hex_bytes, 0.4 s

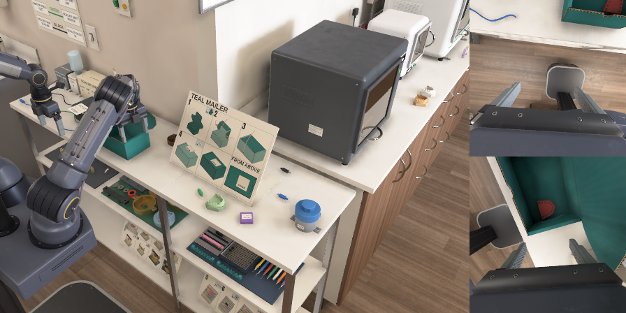R -402 956 1366, 1 100 1, 76 -1 65, 87. L -713 911 1352, 0 100 0, 80 0 -59, 110. Base. Camera 1937, 0 62 79, 100 1 0

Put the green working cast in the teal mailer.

35589284B815803AF034B8028097FA800800800000800800800
